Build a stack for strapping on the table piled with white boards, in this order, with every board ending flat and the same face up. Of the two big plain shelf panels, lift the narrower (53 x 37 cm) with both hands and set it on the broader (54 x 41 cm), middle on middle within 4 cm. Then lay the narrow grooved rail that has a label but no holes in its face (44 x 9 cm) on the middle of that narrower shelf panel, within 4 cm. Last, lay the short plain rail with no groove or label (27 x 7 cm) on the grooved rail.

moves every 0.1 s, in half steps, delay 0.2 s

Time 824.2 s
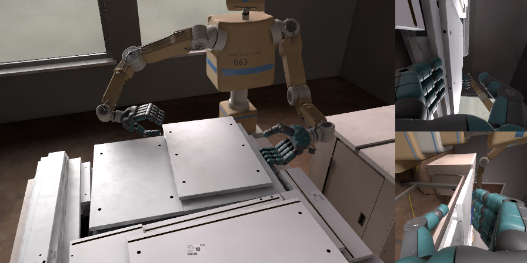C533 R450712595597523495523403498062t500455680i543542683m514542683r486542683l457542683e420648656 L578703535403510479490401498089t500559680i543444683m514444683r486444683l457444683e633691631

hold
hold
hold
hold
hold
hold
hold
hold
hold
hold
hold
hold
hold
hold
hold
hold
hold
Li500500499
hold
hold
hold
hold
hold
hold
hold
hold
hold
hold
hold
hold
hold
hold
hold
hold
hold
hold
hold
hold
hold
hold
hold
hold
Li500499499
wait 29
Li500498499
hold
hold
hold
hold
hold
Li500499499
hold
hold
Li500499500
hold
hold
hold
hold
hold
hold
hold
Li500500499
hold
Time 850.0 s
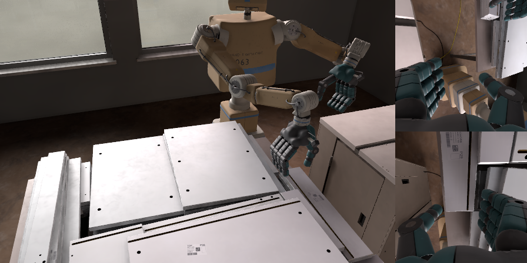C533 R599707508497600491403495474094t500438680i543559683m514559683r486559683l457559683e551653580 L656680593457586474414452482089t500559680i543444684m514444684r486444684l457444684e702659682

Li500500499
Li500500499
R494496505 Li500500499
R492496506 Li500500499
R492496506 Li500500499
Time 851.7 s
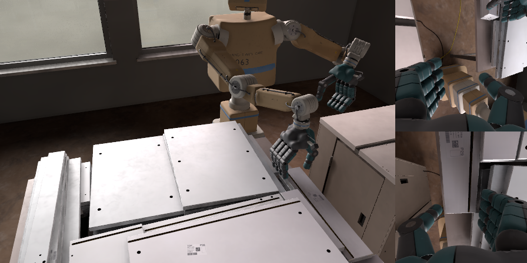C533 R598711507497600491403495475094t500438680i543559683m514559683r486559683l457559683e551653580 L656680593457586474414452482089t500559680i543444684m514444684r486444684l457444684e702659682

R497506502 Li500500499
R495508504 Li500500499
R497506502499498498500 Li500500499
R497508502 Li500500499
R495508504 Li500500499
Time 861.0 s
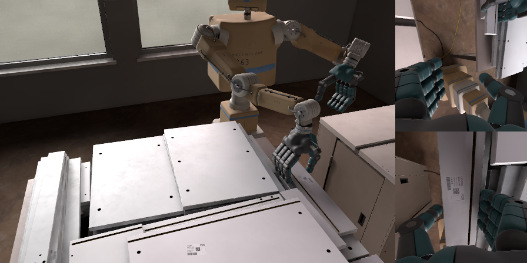C533 R602716508498600490404495473087t500442680i543555683m514555683r486555683l457555683e553651581 L656680593457586474414452482089t500559680i543444684m514444684r486444684l457444684e702659682

Rt500517499i500496500m500496500r500496500l500496500 Li500500499
Rt500526497i500490500m500490500r500490500l500490500 Li500500499
Ri500489499m500489499r500489499l500489499 Li500500499
Rt500526496i500487499m500487499r500487499l500487499 Li500500499
Li500500499
Ri500487499m500487499r500487499l500487499 Li500500499
Li500500499
R493496518500500500500 Li500500499
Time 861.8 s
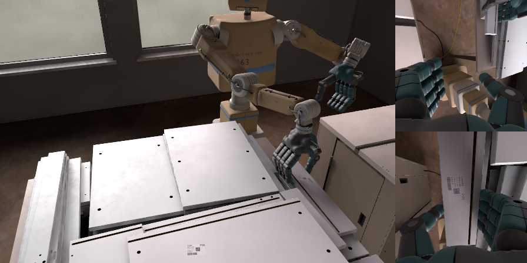C533 R602716508497599490404495473084t500445680i543554683m514554683r486554683l457554683e553651581 L656680593457586474414452482089t500559680i543444684m514444684r486444684l457444684e702659682

R490496533503500500500 Li500500499
R485494549506500501500 Li500500499
R481496558506500501500 Li500500499
R482496562507500502500 Li500500499
R484496561510500503500 Li500500499
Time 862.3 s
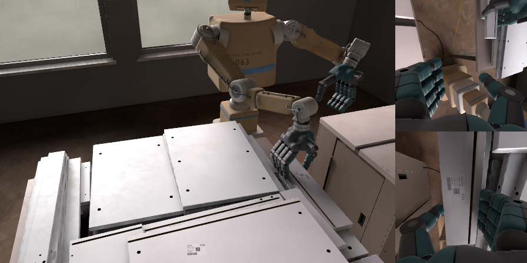C533 R600716516497600492404495473084t500445680i543554683m514554683r486554683l457554683e551663586 L656680593457586474414452482089t500559680i543444684m514444684r486444684l457444684e703659682

R485496552 Li500500499
R488496543507500502500 Li500500499
R489496534 Li500500499
R491496527506500501500 Li500500499
R493496521 Li500500499
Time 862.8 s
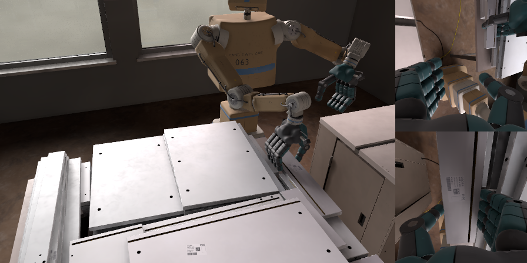C533 R596716528496600496404495473084t500445680i543554683m514554683r486554683l457554683e550673594 L656680593457586474414452482089t500559680i543444684m514444684r486444684l457444684e702660682

Li500500499
Li500500499
Li500500499
Li500500499
Li500500499
Li500500499
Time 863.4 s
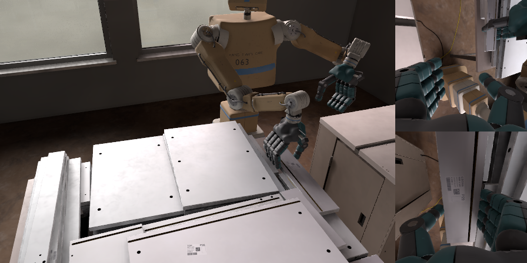C533 R596716531496600498404495473084t500445680i543554683m514554683r486554683l457554683e550675595 L656680593457586474414452482089t500559680i543444684m514444684r486444684l457444684e702660682

R497494500 Li500500499
R499494498 Li500500499
Li500500499
Li500500499
R497496502 Li500500499
Rt500518498i500491499m500491499r500491499l500491499 Li500500499
Rt500505500i500497500m500497500r500497500l500497500 Li500500499
Rt500499500i500501500m500501500r500501500l500501500 Li500500499
Rt500499500i500502500m500502500r500502500l500502500 Li500500499
Rt500499500i500502500m500502500r500502500l500502500 Li500500499
Rt500498500i500503500m500503500r500503500l500503500 Li500500499
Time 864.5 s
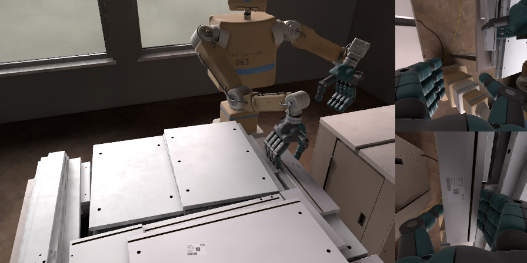C533 R596716530496600498404495473087t500443680i543555683m514555683r486555683l457555683e550674594 L656680593457586474414452482089t500559680i543444684m514444684r486444684l457444684e702660682

Rt500496500i500504500m500504500r500504500l500504500 Li500500499
Rt500496500i500503500m500503500 Li500500499
Rt500496500i500501500m500501500r500501500l500501500 Li500500499
Li500500499
Li500500499
Rt500499500 Li500500499
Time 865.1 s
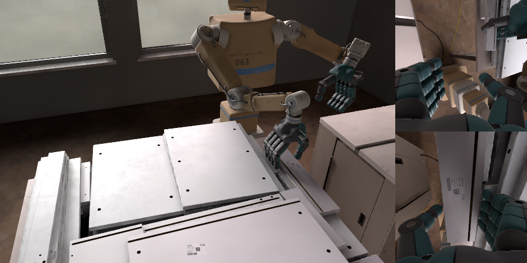C533 R596715530496600499404495473095t500438680i543559683m514559683r486559683l457559683e550674594 L656680593457586474414452482089t500559680i543444684m514444684r486444684l457444684e702660682

Li500500499
Li500500499
Li500500499
Li500500499
Li500500499
Li500500499
R497498502 Li500500499
Li500500499
Li500500499
Li500500499
Li500500499
R501496492 Li500500499
R504494476497500500500 Li500500499
R508492461494500499500 Li500500499
R510492451493500498500 Li500500499
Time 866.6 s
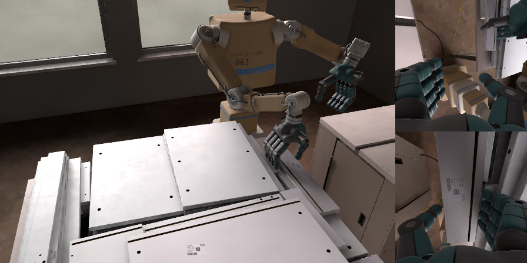C533 R596716529495600498404495473095t500438680i543559683m514559683r486559683l457559683e550672592 L656680593457586474414452482089t500559680i543444684m514444684r486444684l457444684e702660682

R511494449 Li500500499
R510496451493500498500 Li500500499
R508496455 Li500500499
R508498461495500496500 Li500500499
R507498469 Li500500499
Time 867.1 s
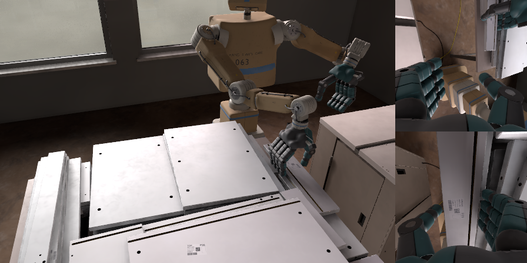C533 R600715515496600494404494473095t500438680i543559683m514559683r486559683l457559683e552658584 L656680593457586474414452482089t500559680i543444684m514444684r486444684l457444684e702660682

R501498482 Li500500499
R499496493 Li500500499
R497496502497500500500 Li500500499
Li500500499
Li500500499
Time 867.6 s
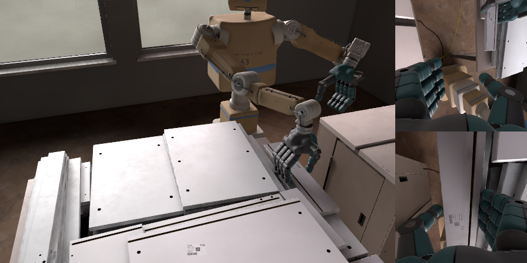C533 R602716508497600493404495473095t500438680i543559683m514559683r486559683l457559683e554649580 L656680593457586474414452482089t500559680i543444684m514444684r486444684l457444684e702659682

Li500500499
Li500500499
Li500500499
R493496508 Li500500499
Li500500499
Li500500499
Li500500499
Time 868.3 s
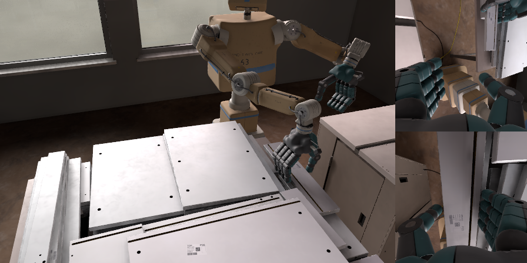C533 R602716509497600492404495473095t500438680i543559683m514559683r486559683l457559683e553651581 L656680593457586474414452482089t500559680i543444684m514444684r486444684l457444684e702659682

Li500500499
Rt500504500i500497500m500497500r500497500l500497500 Li500500499
Rt500510500i500491500m500491500r500491500l500491500 Li500500499
Rt500512500i500488500m500488500r500488500l500488500 Li500500499
Rt500503500i500499500m500499500r500499500l500499500 Li500500499
Rt500511500i500499500m500499500r500499500l500499500 Li500500499
Rt500521498i500495500m500495500r500495500l500495500 Li500500499
